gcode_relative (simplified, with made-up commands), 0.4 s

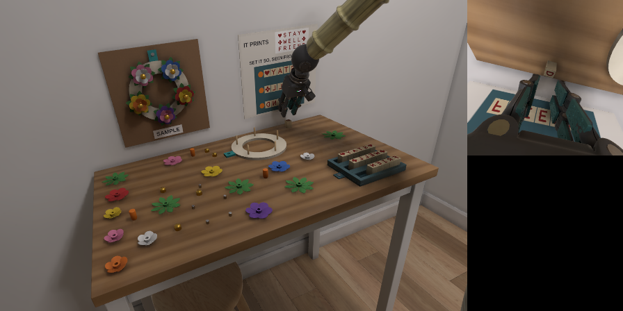R 943 -331 854, 49 -11 -87, 23 97 1, 31. Base. Camera 123 391 1235, 77 -44 -46, -53 -84 -9

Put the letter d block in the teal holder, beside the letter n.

G91 G1 X2.6 Y0.6 Z-8.2
